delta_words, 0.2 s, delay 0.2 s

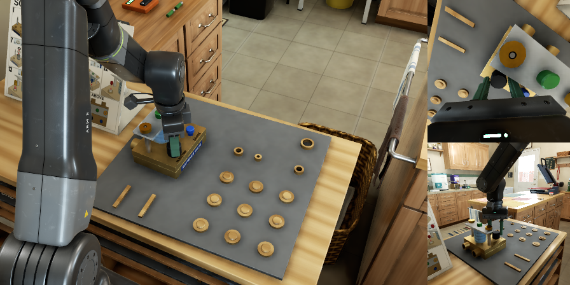R -103 760 753, 0 100 0, -18 0 98, 41. Base. Camera 1677, 0 71 71, 100 1 0

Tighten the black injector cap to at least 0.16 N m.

R right 0 ccw 5
